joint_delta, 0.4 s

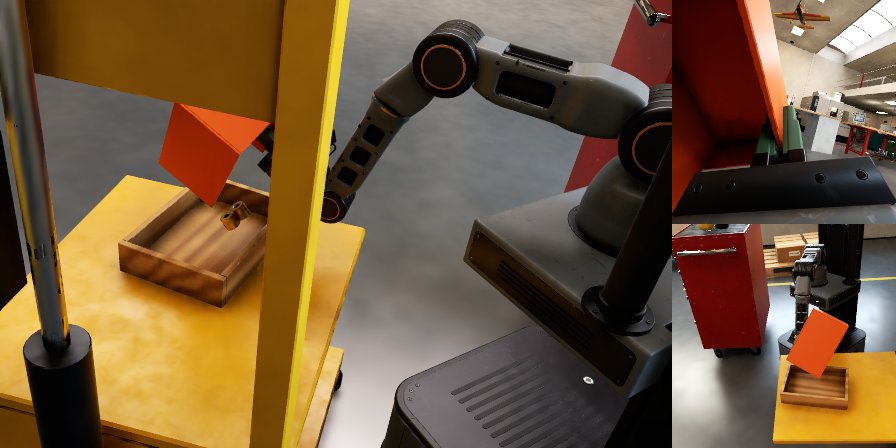R joints -34 79 81 -7 -107 -26, 560 358 237, 59 53 60, 37 -85 39, 4. Torso joints 279. Camera -367 872 757, 66 -51 -56, -54 -83 12

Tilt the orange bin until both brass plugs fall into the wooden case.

R506508499492473497498
